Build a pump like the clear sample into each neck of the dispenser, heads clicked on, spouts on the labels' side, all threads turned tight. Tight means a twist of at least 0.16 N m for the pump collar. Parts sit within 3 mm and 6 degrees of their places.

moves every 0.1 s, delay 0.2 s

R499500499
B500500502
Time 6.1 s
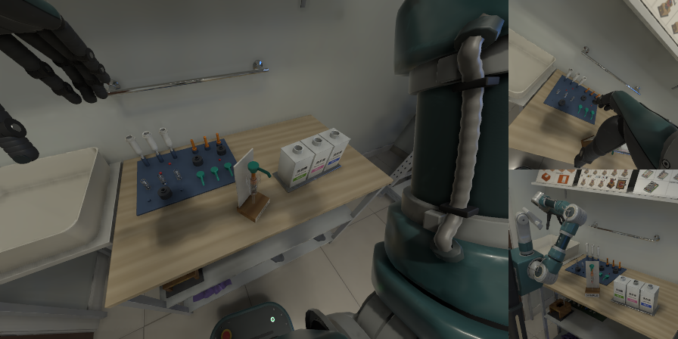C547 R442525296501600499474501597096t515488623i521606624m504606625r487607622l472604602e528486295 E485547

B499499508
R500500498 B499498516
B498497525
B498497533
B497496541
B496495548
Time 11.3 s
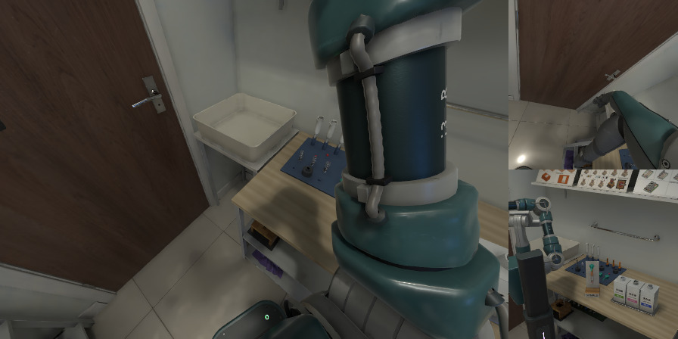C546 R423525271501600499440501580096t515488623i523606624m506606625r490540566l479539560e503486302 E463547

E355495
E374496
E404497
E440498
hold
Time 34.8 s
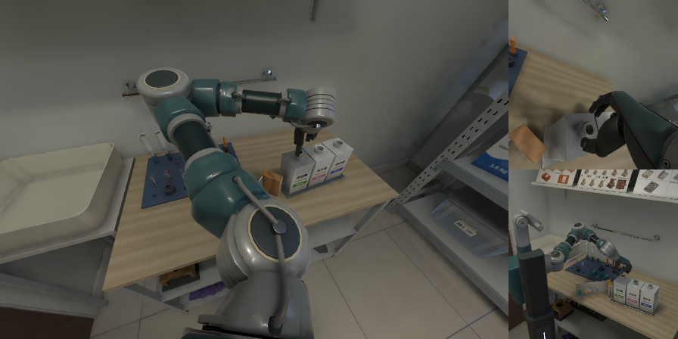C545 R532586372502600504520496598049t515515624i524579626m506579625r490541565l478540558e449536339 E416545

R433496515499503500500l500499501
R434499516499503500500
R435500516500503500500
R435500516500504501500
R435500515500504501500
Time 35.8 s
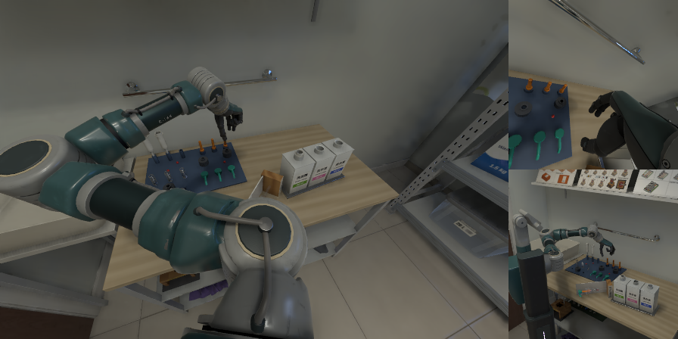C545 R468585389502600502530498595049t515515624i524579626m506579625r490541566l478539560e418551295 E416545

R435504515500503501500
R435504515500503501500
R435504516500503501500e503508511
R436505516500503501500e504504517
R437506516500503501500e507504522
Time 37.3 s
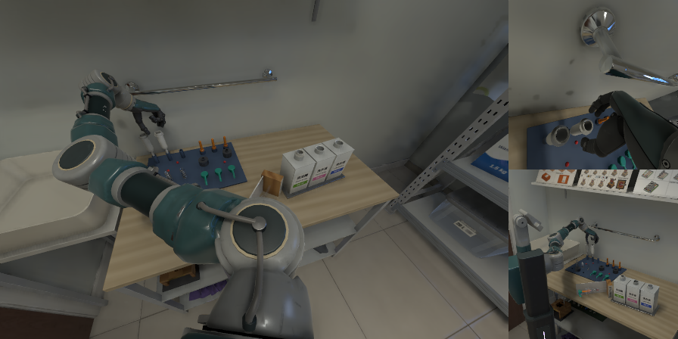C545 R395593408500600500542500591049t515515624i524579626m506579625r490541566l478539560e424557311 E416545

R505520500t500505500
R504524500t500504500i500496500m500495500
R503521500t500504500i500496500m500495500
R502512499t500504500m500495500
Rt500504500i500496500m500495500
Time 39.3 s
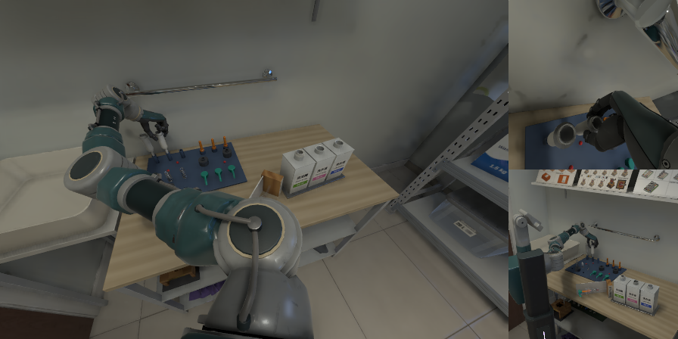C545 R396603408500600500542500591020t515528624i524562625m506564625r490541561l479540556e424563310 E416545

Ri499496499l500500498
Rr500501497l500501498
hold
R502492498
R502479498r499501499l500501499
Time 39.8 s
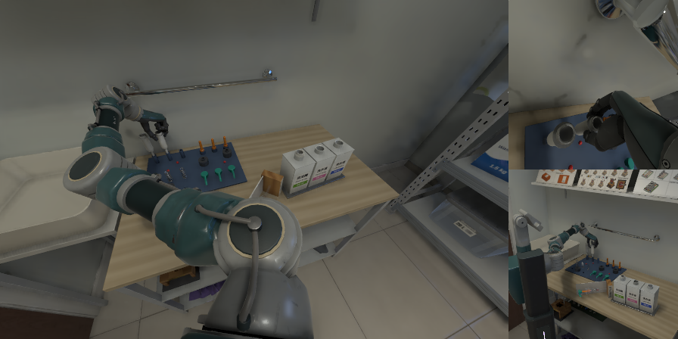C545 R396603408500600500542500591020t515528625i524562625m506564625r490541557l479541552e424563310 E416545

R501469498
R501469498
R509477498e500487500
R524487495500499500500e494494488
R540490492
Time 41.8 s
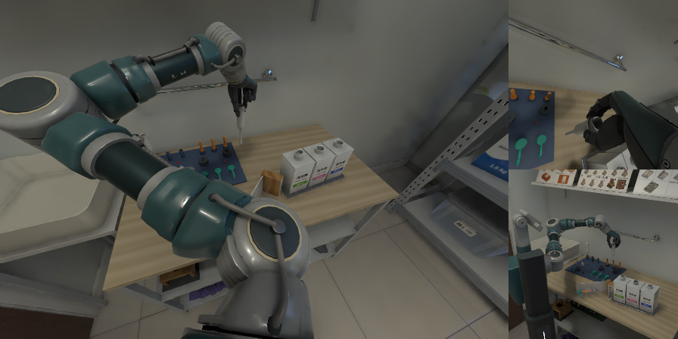C545 R496564390499600500528500596019t515528624i524562625m507564625r490543556l478542551e430527312 E416545

R568484487500497500500
R569486487500497500500
R569488487500497500500
R568490487500497500500
R567493488
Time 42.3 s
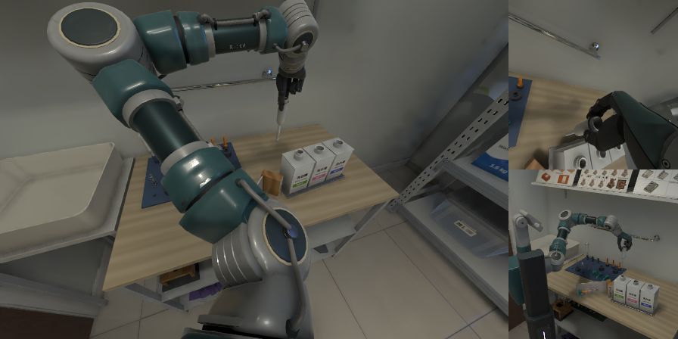C545 R528557385500600500523500597019t515528624i524562625m507564625r490543556l478542551e451512328 E416545

R564498488500498500500e556487523
R555503489500498500500
R541507491500498499500
R524507495i499495499m499490496
R509504497
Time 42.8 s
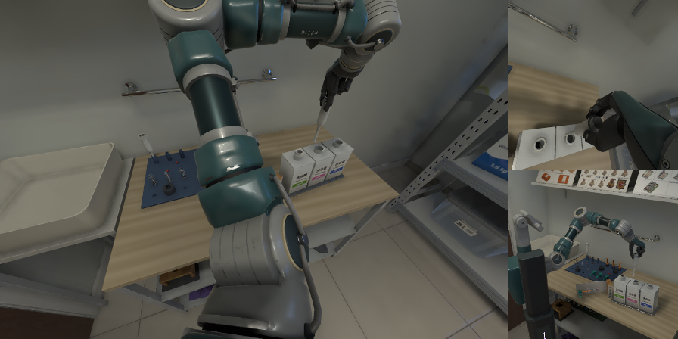C545 R558558379500600499519501598019t515528624i524562625m507564625r490543556l478542551e476506339 E416545

R501500498501500500500t500509498i500497499m499492497
hold
hold
R496512500502500498500
R493526500503500497500
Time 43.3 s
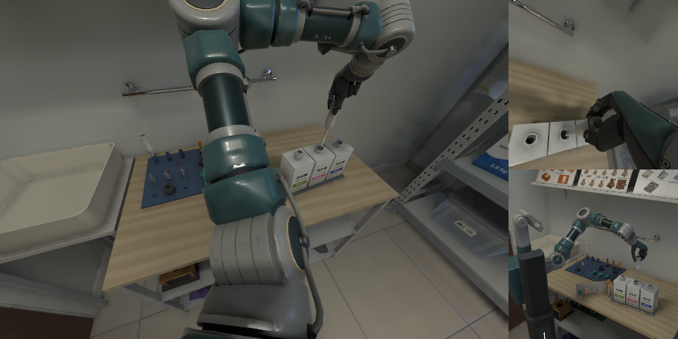C545 R560559379500600500519500598020t515528624i524562625m505564625r490543556l478542551e479506340 E416545

R494538499502500497500
R497542499
R500541499
R500536499
R500532499
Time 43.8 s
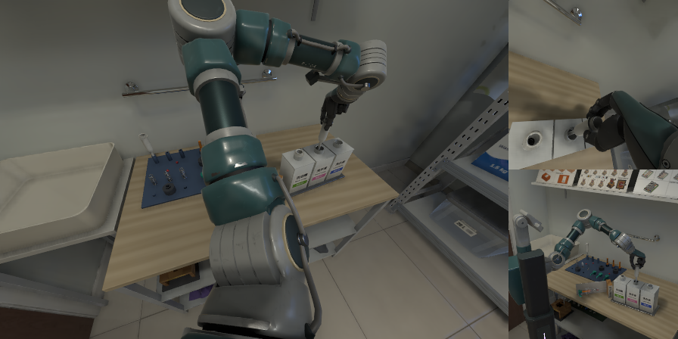C545 R558577379503600503519497598020t515528624i524562625m505564625r490543556l478542551e478511342 E416545

R500531499
R499528499
R499523499
R499513500
hold
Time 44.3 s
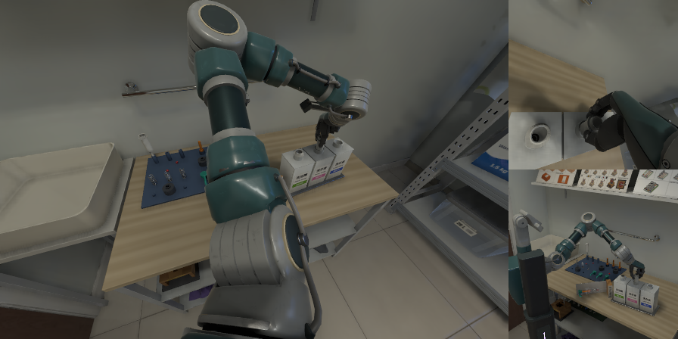C545 R558592379503600502519497598019t515528624i524562625m505563625r490543556l478542551e480515345 E416545

hold
Rt500513497m500492496
Rt500510497m500494497
R499499499501499501500t500503499i500499500m500498499
R499499499501498501500t500499500i500501500m500501500
R500499499500498500500t500499500i500502500m500501500
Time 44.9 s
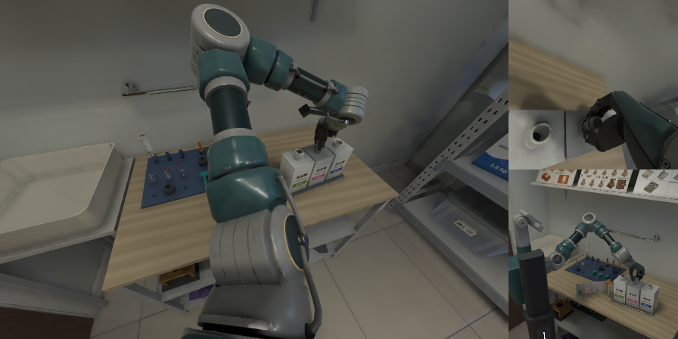C545 R558593379503600503519497598020t515527624i524561625m505563625r490543556l478542551e481515346 E416545

Rt500498500i500503500m500502500
R500499499500498500500t500498500i500503500m500502500
Rt501495500i500507500m500506500r500499501l500499501
R500499499500498500500t501491500i500512500m500511500r500499502l500500503
Rt500490500i500513500m501511500r500498506l501498505
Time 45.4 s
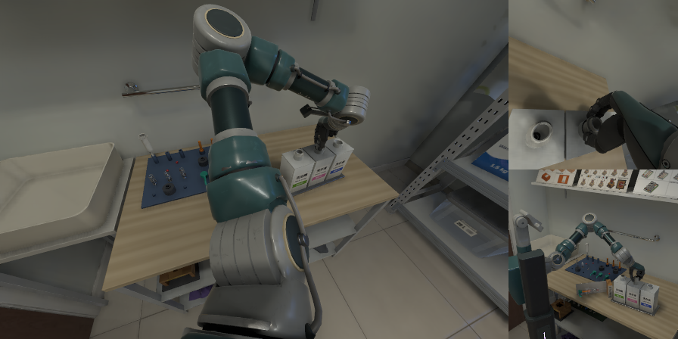C545 R558593379503600503515497599028t515523624i524566625m505567625r490542556l478542551e482516346 E416545

R499499499500498500500t500494500r500499504l500499503
Rt500498500r500498504l501498504
R500499499500498500500m500501500r500499503
R499497499r500499503l501499503
R495486500500501500500r500500502e494492494
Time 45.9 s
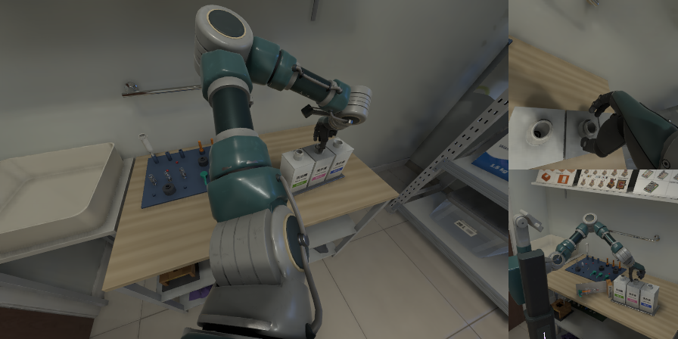C545 R558593379503600503513497599049t515515624i524579625m506578625r490540562l478539557e483516346 E416545

R489473502500503500500r500500502
R478463503500505500500
R467461505500505499500r500501501
R452473507500503500500r500501501
R440488507
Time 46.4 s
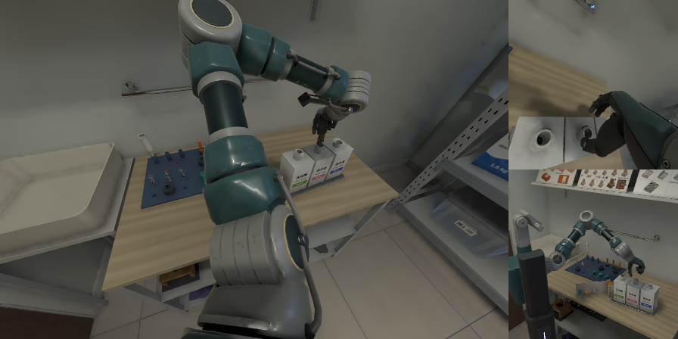C545 R550580381503600503517497598049t515515624i524579625m506578625r490540565l479539559e471509339 E416545

R434498507
R433500507e452504465
R434501507e456507464
R435502507e460511465
R435503507e464515466
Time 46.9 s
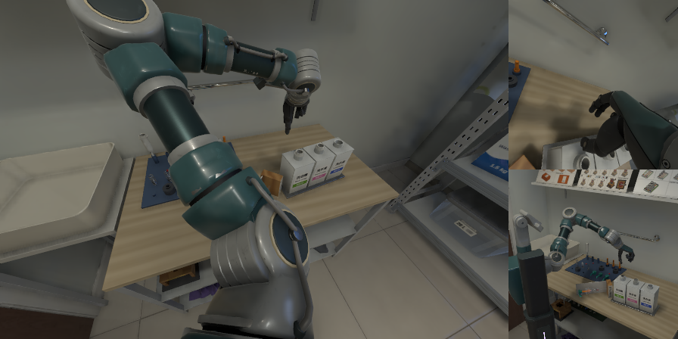C545 R517577386503600503518497598049t515515624i524579625m506578625r490540566l479539559e446510321 E416545

R435504507499500501500
R435504507
R435504507
R435505507
R436505507500499501500e482521476
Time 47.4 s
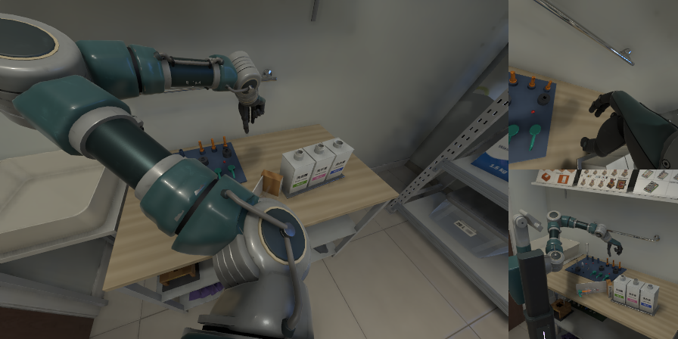C545 R487579390502600502518498598049t515515624i524579625m506578625r490540566l479539559e428520303 E416545

R436506507e486520480
R436505507e487522483
R436506507e488525486
R435506507e491525492
R436507507500500501500e493525496
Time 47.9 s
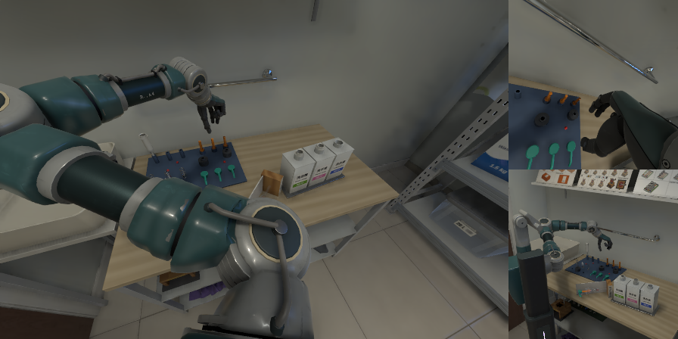C545 R453582394502600502517498598049t515515624i524579625m506578625r490540566l479539559e420532291 E416545

R436507507e495523502
R437507507
R436507506500500501500
R436508507
R437509507e504515522
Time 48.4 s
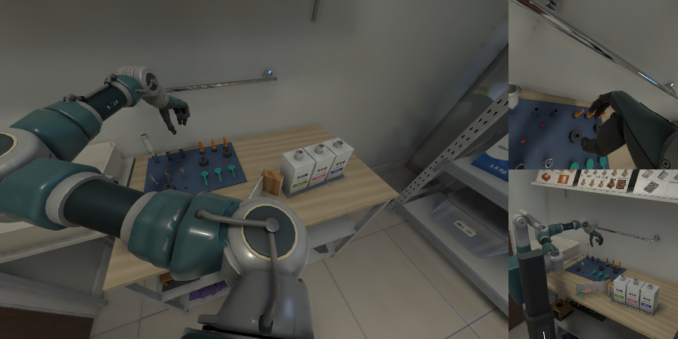C545 R419586399501600501517499598049t515515624i524579625m506578625r490540566l479539559e418544291 E416545

R441509507500500501500e507511528
R446507505
R457507504
R469506502
R485502501
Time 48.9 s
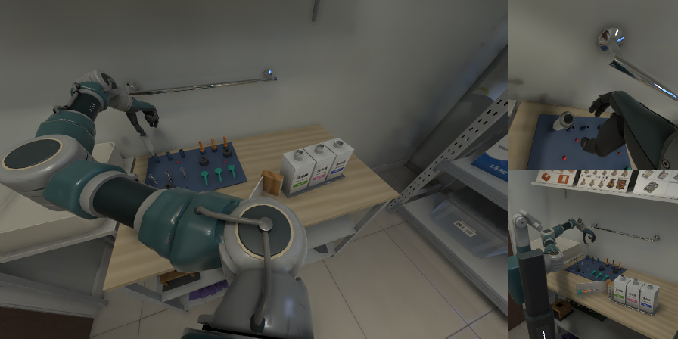C545 R386592403501600500518499598049t515515624i524579625m506578625r490540566l479539559e421551304 E416545

hold
R501498498500499501500
hold
R501499499
hold
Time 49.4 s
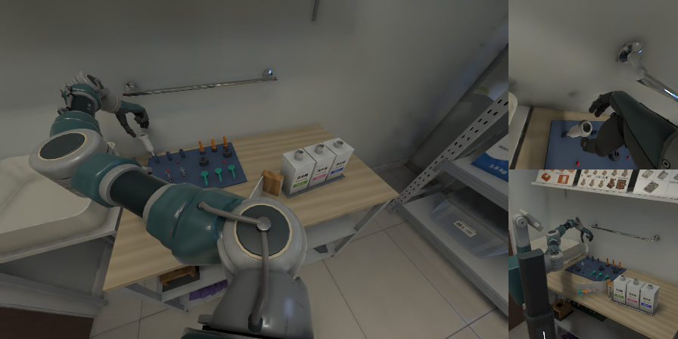C545 R381593403501600500517500599049t515515624i524579625m506578625r490540566l479539559e423551307 E416545

R502501499t500503500i499497500m500498500
R503511498t500505500i499495500m500495500
R504521498t500505500
R503525499t500505500i500496500m500495500
R502521499500500501500t500504500i500496500m500495500
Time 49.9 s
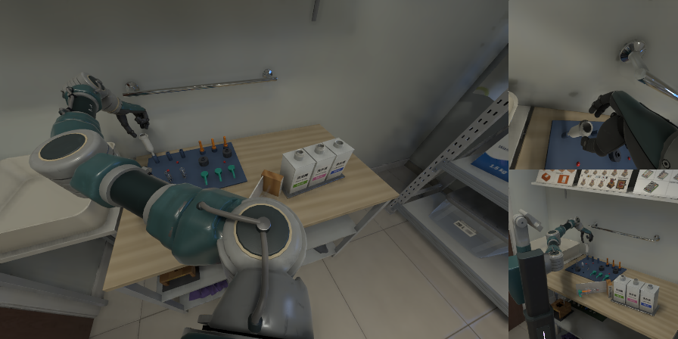C545 R382596403501600500517500599042t515518624i523575625m506575625r490540566l479539559e422554307 E416545

R502512499t500504500i500496500m500495500
Rt500504500i500496500m500495500
Rt500504500i500496500m500495500
Rt500505500i500496500m500495500
Rt500505500i500496500m500495500
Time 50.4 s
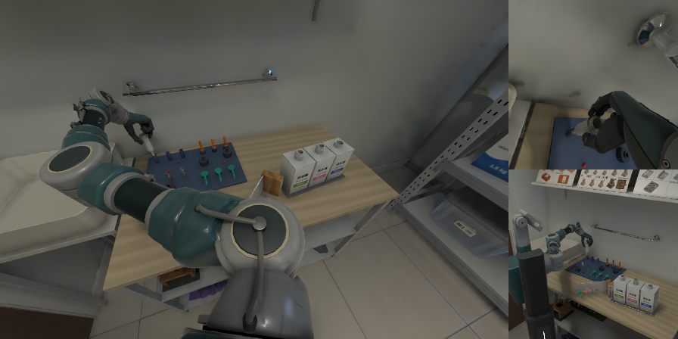C545 R382603404500600500517500599029t515524625i523569625m506567625r490540566l479539559e422557306 E416545

Rt499500500i500496500m501500500
Rt500499500i500496501
Ri500496500
hold
Rt500508498i500498499m499497499r500500499
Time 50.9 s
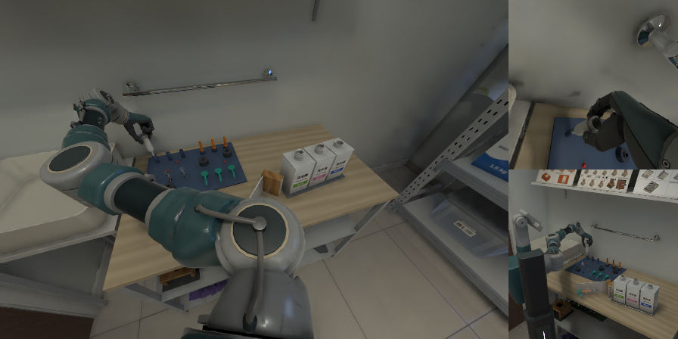C545 R382603404500600500517500599024t515526625i523563626m507565625r490540566l479539559e422557307 E416545

Rt501513497i500497499m499495498r500500497l500501498
Rt501509498i500498499m500497499l501500497
Ri499496499m500496499r500500497l501500497
Rt500508498i499495498m500495498r500500497l501501498
R501497498t500509498r500500497l500500498
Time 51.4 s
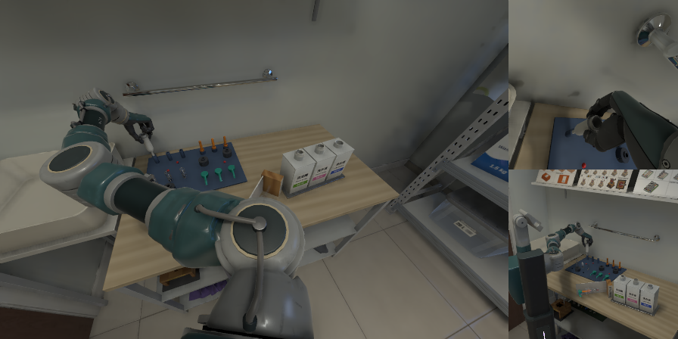C545 R382603404500600500517500599021t515528624i524563625m506565625r490540563l479539557e422557306 E416545

R501485498r500500497l500500498
R501473498r500500497l500500498
R502468498l500501498e503482506
R504473498e502483507
R515482496500501500500r500501498l500501498
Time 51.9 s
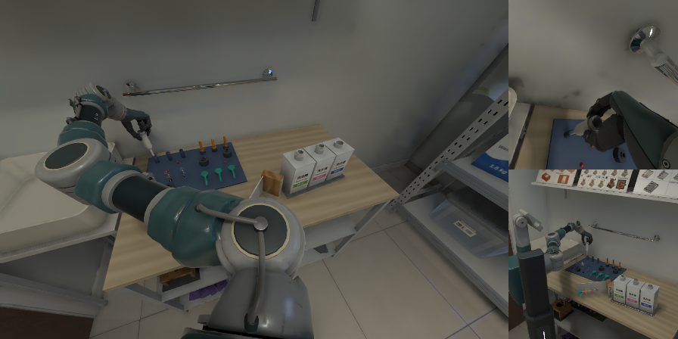C545 R382596403500600500517500599020t515528624i524563625m506564625r490540559l479540553e422553307 E416545

R530490493499503500500
R545490489500504500500
R556486487500504500500t501511498i499495499m500495499r499501499l500501499e492490470
R562483484500505499500t501512497i499494499m500494498e494485472
R564482484500505499500t502513496i499493498m500493497r500502499e497483478
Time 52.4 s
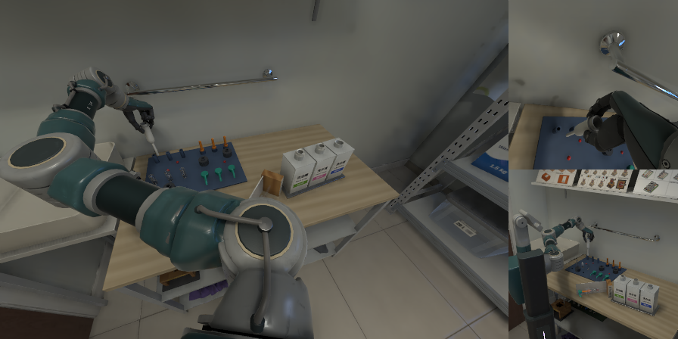C545 R396588401499600500521500598020t515528624i524563625m506564625r490541557l478541551e419547295 E416545

R564482485500505499500e499483484
R565482486499505499500
R564480487500505500500t501513497m499493498
R565480488500505500500
R565480489500505499500e506479504
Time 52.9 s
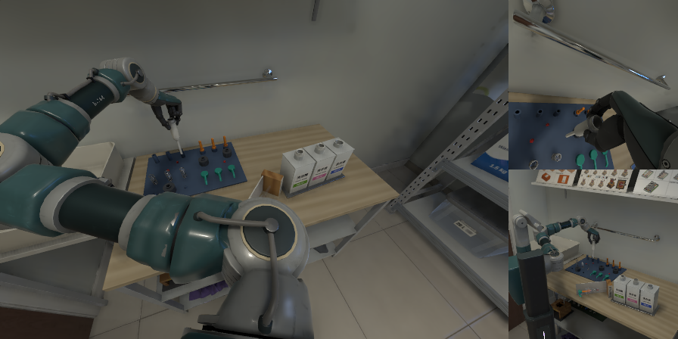C545 R428580393500600500529500596019t515529624i524562625m507564625r490543556l478542551e418538286 E416545

R565480490500505499500e508476508
R565480491500505499500e510475512
R565481491500506500500
R566482492500506500500
R566482493500505499500e517476523
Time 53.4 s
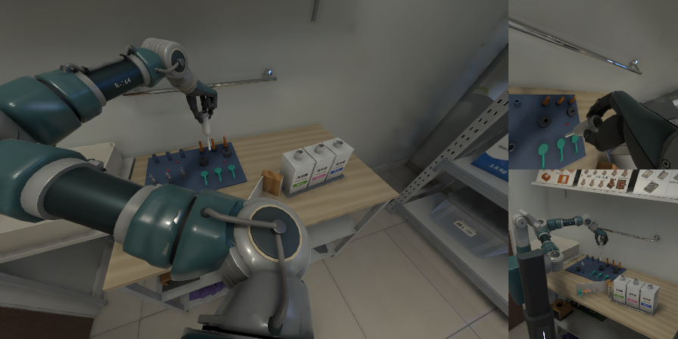C545 R465569388499600500539500592019t515529624i524562625m506564625r490543556l478542551e422525290 E416545

R566482494500505499500e520474525
R566482495500505500500e524474528
R566483496500505500500e527475531
R566485497500505500500e531476532
R566485498500505499500e534478532
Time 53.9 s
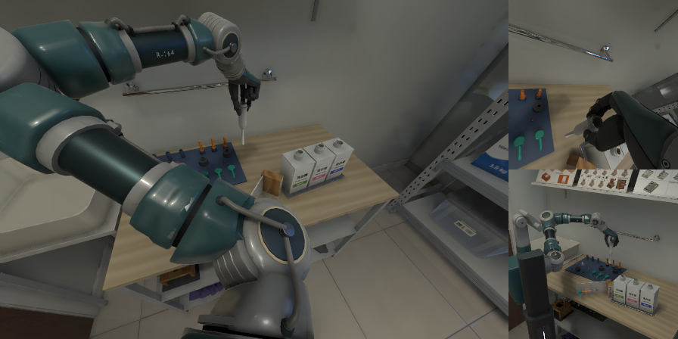C545 R495561385499600500546500589019t515529624i524562625m506564625r490543556l478542551e433511303 E416545

R567486499500505499500e538480532
R567487500500505499500e541482533
R567489501500505500500e544485533
R567491502500505500500e547488532
R568494502501506500500e550492530
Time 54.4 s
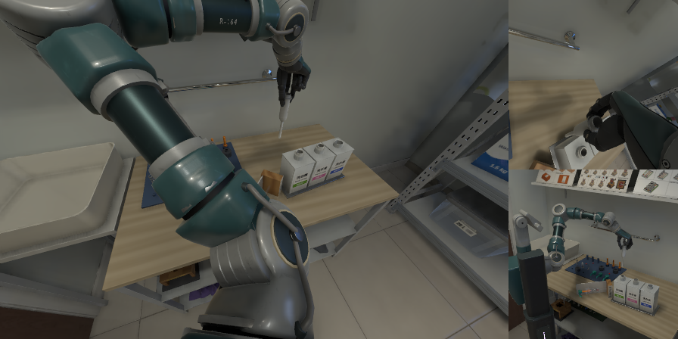C545 R529554385500600500554500584019t515529624i524562625m506564625r490543556l478542551e454500319 E416545

R568497503501506499500e552496529
R567501504500505499500e553500527
R562507504500505499500e551505527
R556513503501505500500e543518530
R542515502501504500500e530525529
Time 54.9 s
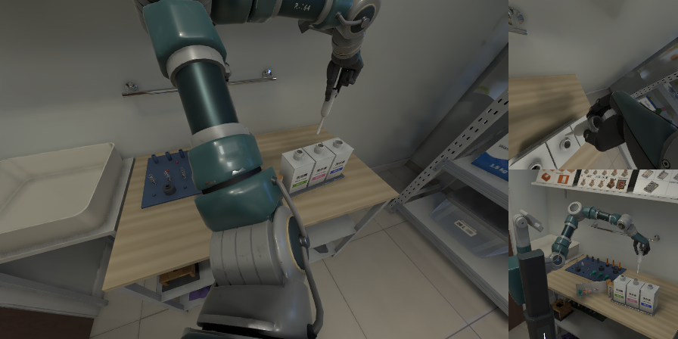C545 R564552387500600499561501579019t515529624i524562625m506564625r490543556l478542551e480498332 E416545

R527515500e519526524
R513508499
Rt499508498i498495499m500495498
hold
hold
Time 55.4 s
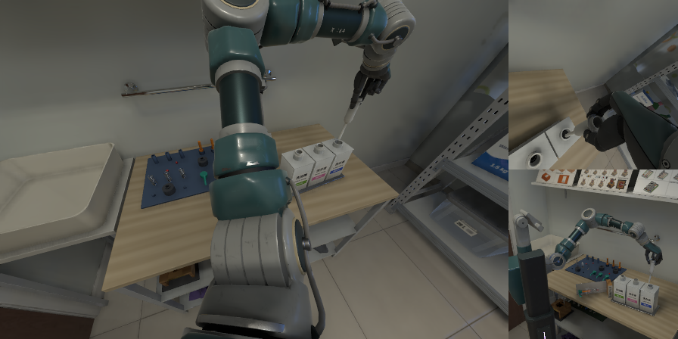C545 R580559388499600500565501576019t515529624i524562625m506564625r490543556l478542551e489506341 E416545

R499500499
R499500499
R498506499501500498500
R497516500503500496500
R496529500503500495500
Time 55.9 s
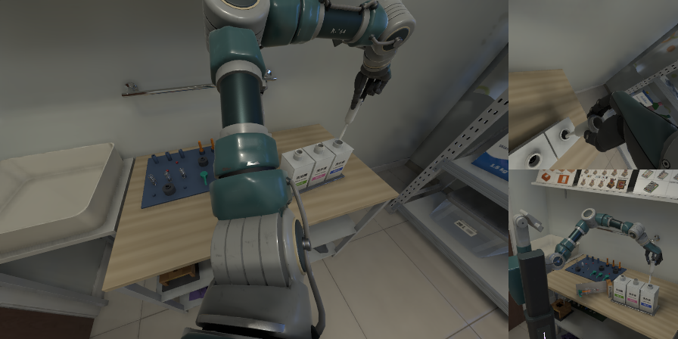C545 R580559388500600500565500576020t514528624i523562625m506564625r490543556l478542551e489506341 E416545

R497540500502500497500e496515510
R499544499e500522514
R500540499
R500535499
R499532498
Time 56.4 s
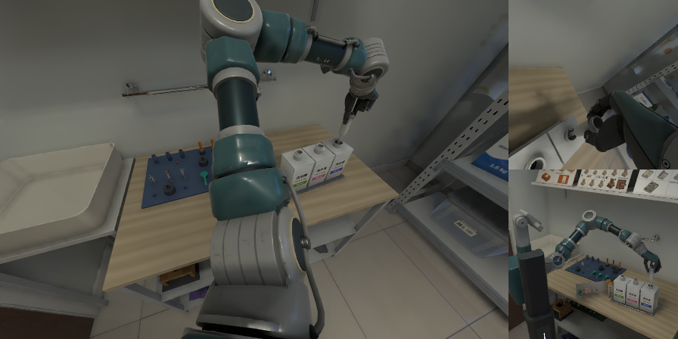C545 R580579388505600503565495576020t514528624i523562625m506564625r490543556l478542551e487512345 E416545

R499530498
R499526499
R499518500
R499509499
Rt502509498i500495498
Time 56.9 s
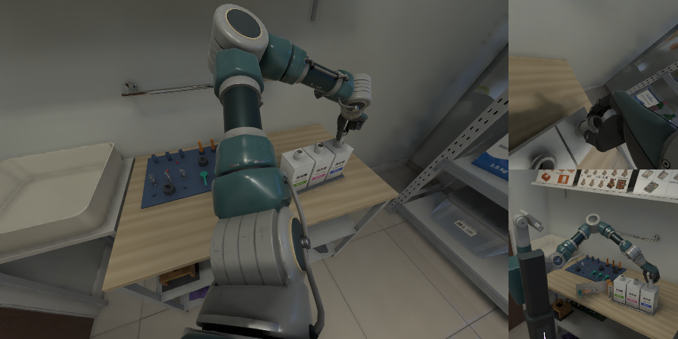C545 R580592388505600503565495576020t514528624i523562625m506564625r490543556l478542551e489517348 E416545

hold
hold
hold
R499499500
R498499501
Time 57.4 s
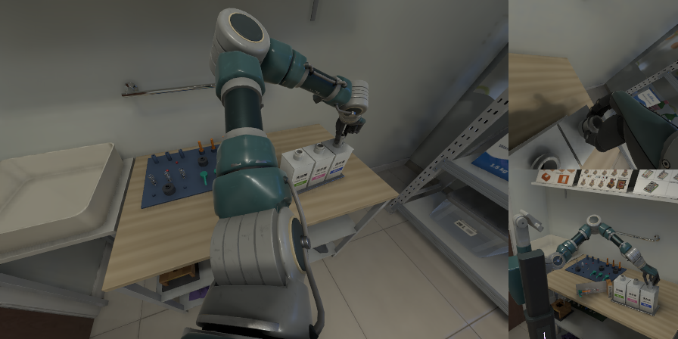C545 R580594388505600503565494576020t514528624i523562625m506564625r490543556l478542551e490517348 E416545

R497499501
Rt502511498
Rt503512497i499495498m500494497
Rt503514496i499494498m500493497
Rt503513497m500494498
Rt501506499i500498499m500497499
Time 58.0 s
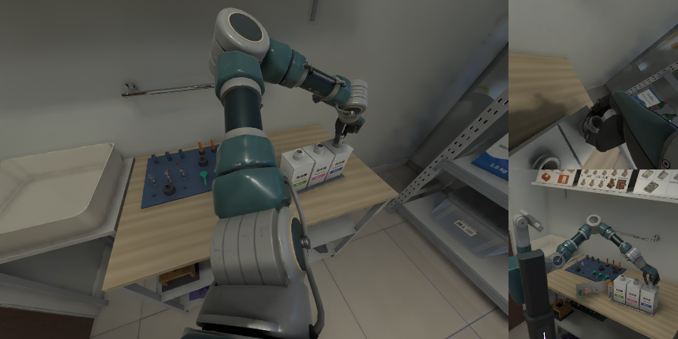C545 R579594388505600503565495576019t514528624i523561625m506564625r490543556l478542551e489517348 E416545

R498499500501499500500t500499500i500501500m500500501
Rt500499500i500501500m500501500
R498500500500498501500t500498500i500502500m500502500e500506503
R498500499500498500500t500498500i500503500m500502499e499509504
R499499499500498500500t500496500i500504500m500504500e498510505
R499499498500498500500t501492500i500511501m500509500r500498504l500499504e500508504
